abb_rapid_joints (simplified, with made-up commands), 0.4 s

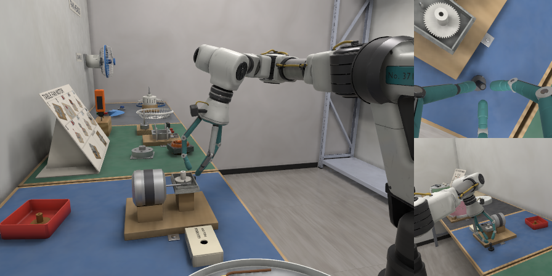R joints 88 87 -76 133 -103 88 -52, 417 -340 70, 28 -11 -95, 13 -98 15, 25, tips 0 -19 199, 16 9 200, -16 9 199. Torso joints 254. Camera 505 446 357, -14 -96 -24, -99 15 0
MoveAbsJ [88.4,86.6,-75.9,133.4,-103.4,87.5,-52.1], v10, fine, tool0;
g_MoveTo 24.9;
Set_thumb [0.0,-18.9,199.2];
Set_index [16.3,9.4,199.8];
Set_middle [-16.4,9.3,199.4];
Set_torso [253.9];

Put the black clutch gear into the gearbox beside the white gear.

MoveAbsJ [85.8,86.0,-77.6,133.0,-107.3,84.8,-51.2], v60, fine, tool0;
g_MoveTo 24.7;
Set_thumb [0.0,-18.3,199.1];
Set_index [16.3,9.5,199.7];
Set_middle [-16.5,9.3,199.3];
